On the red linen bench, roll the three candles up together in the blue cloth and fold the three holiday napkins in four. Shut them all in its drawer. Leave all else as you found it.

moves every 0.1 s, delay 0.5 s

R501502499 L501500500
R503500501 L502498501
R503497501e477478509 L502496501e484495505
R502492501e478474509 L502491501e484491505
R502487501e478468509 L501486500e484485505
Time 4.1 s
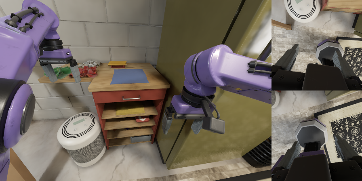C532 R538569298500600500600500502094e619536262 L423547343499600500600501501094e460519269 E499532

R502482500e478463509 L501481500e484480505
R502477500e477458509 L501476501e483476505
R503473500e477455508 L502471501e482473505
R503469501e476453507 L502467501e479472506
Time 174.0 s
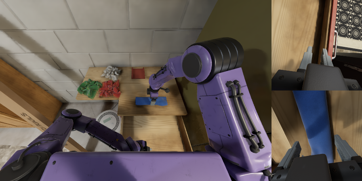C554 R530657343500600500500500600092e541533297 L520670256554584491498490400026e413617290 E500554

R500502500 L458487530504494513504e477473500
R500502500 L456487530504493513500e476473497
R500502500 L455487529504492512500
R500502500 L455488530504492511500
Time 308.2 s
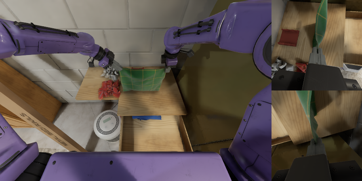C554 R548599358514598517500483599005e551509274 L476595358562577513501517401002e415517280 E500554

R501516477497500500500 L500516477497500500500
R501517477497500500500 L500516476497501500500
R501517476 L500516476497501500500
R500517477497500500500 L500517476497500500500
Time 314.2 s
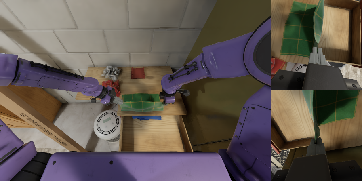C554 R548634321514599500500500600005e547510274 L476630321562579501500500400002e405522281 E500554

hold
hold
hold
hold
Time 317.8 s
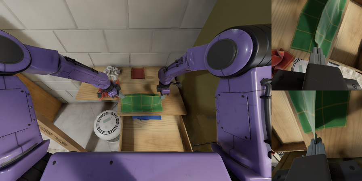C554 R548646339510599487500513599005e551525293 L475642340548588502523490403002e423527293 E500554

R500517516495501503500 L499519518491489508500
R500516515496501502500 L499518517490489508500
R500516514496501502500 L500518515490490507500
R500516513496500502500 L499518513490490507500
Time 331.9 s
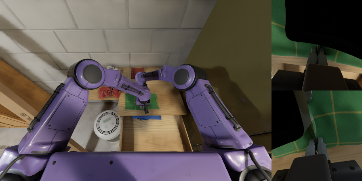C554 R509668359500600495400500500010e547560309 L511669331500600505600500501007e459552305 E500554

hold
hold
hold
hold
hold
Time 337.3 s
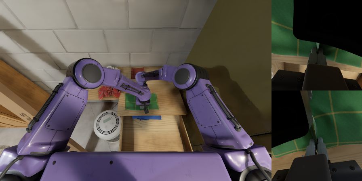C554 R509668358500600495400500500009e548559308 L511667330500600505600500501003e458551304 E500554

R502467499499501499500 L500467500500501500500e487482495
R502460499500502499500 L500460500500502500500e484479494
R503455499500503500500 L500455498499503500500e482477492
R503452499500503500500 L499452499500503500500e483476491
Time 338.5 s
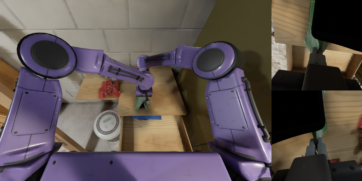C554 R511635358500600495400500502009e554537302 L511635330501600506600500498003e448532298 E500554

R500500500
hold
hold
hold
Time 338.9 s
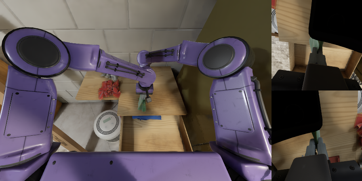C554 R512630357500600494400500503009e555535300 L511630330500600505600500497003e447530296 E500554

hold
hold
hold
hold
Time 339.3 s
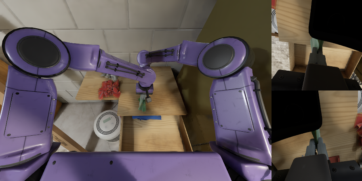C554 R512630358500600494400500503009e555535301 L511630330500600505600500497003e447530296 E500554

hold
hold
hold
hold
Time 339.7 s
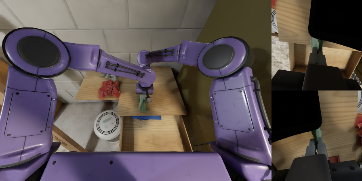C554 R512630358500600494400500503009e555535301 L511630330500600505600500497003e447530296 E500554

R505499498500503500500 L502499499500504500500
R510499496500507500500 L504499498500507500500
R516498494500511500500 L506498497500511500500
R520497492500513500500 L508498497500513500500
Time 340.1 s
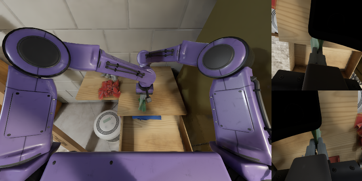C554 R512630358500600494400500503009e555535301 L511630330500600505600500497003e447530296 E500554

R523496490500515499500 L509497496500516500500
R526496489500517499500 L510497496500517499500e497507505
R527497489500519499500 L510497495500519499500e496508506
R529497488500520500500 L511497495500520500500e497509506
R530497487500521500500 L512497495500521500500
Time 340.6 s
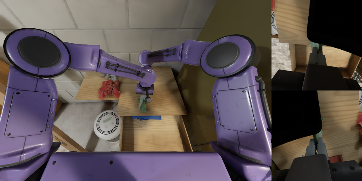C554 R514630357499600494400500510009e556533300 L512630329500600505600500490003e447530297 E500554

R532496486500521500500 L513497494500521500500
R532497486500522500500 L514497494500522500500
R532497485500521500500 L514497493500522500500
R530498484500521500500 L513498493500521500500
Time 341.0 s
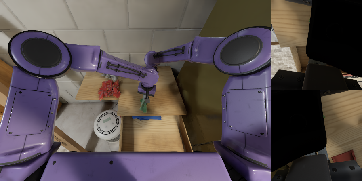C554 R523629353499600495404500529010e560528296 L515629328502600505596500471003e446532298 E500554

R530498483500520499500 L514499492500520499500
R529499481499520499500 L515500491500520500500
R530500478499521499500 L517500489500521500500e506511505
R531501473499522500500 L519501487500522500500
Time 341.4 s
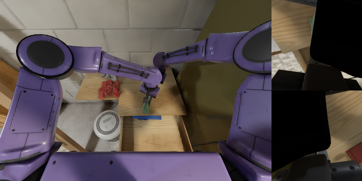C554 R533628349497600496414500551009e565523291 L519628326503600504586500449003e447535300 E500554

R532502469500523500500 L520502486500523500500
R533503465500523500500 L522503484501524500500
R533503462500523500500 L523503482500524499500
R532504461500523500500e503485474 L523503482500523499500
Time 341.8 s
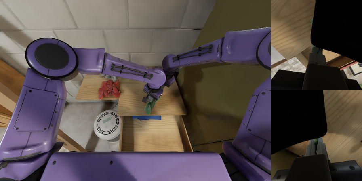C554 R543627343496600497429499571009e569518286 L524627324504600503571500429003e448537301 E500554

R530505461499522500500 L522504482500522499500
R527505464499521499500 L520505484500521500500
R524506468499519499500 L518506486500519500500e514514501
R520507473499516499500 L516507489500515500500e512515502
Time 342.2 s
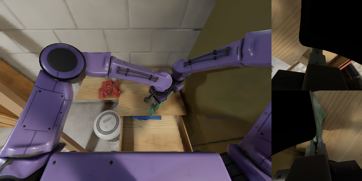C554 R555628332495600498453499588009e574511276 L531628318504600502546500411003e453542302 E500554

R516508479500512500500 L512508491500512499500
R511513485500509500500 L509513495501509499500
R507520490500507500500 L506520497500507500500
R505530492499506500500 L504530498500506500500
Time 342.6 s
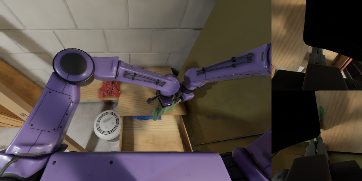C554 R564629321495600499475499597009e574508270 L538629313505600501525500403003e457544302 E500554

R504537495500505500500 L504537499500505500500
R504542496500504500500 L504542499500504500500e510524502
R503543496500503500500 L503543500500504500500e510526502
R502538496500503500500 L502538499e507525502
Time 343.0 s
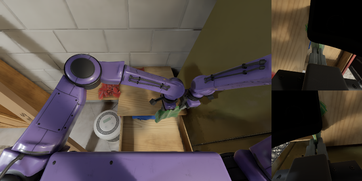C554 R570632313495600500491499600009e575507267 L542632310506600500509500400003e460549303 E500554

R501530497 L501531499501502499500
R500518498 L501519499
R500509499
hold
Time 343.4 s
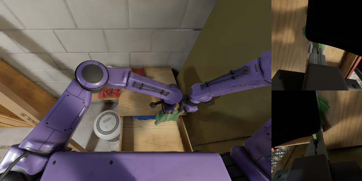C554 R572643311495600500497500600009e576512276 L544643309505600500503499400003e464555303 E500554

hold
hold
hold
hold
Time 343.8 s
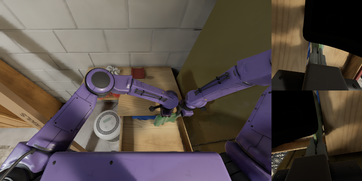C554 R572655309495600500500500600008e577519285 L545655309506600500500500400003e466563304 E500554

hold
hold
hold
hold
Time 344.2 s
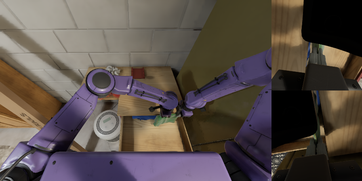C554 R572655310495600500500500600008e577520286 L545655309506600500500500400003e466563304 E500554

hold
hold
hold
hold
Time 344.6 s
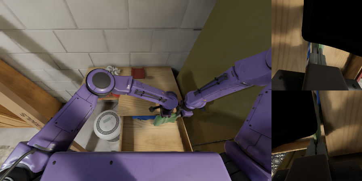C554 R572655310495600500500500600008e577520286 L545655309506600500500500400003e466563304 E500554

hold
hold
hold
hold
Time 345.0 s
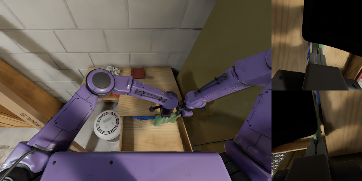C554 R572655310495600500500500600008e577520286 L545655309506600500500500400003e466563304 E500554

hold
hold
hold
hold
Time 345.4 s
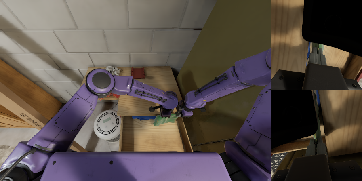C554 R572655310495600500500500600008e577520286 L545655309506600500500500400003e466563304 E500554

hold
R500501501 L500502502
R500503503 L499504504499501501500
R500506505 L499507506
R500508506501500500500 L500508507
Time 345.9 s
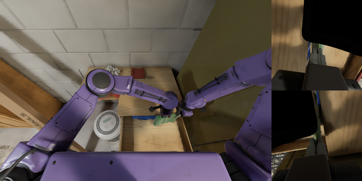C554 R572655310495600500500500600008e577520286 L545655309506600500500500400003e466563304 E500554

R500509505 L500509506e501511501
R500509504 L500509504e500511501
R500510501 L500509502e498514502
R500510499 L500510499e497514502
R500510496 L500510497
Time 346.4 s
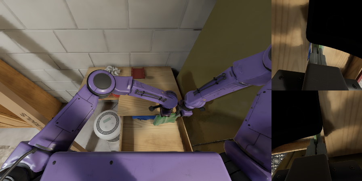C554 R572657311495600500500500600008e577521288 L544657311505600499499499400003e467565304 E500554

R500510494 L500511494
R500510491 L500510491e501506500
R500509487 L500509487e499509500
R500508483 L500508483e497511501
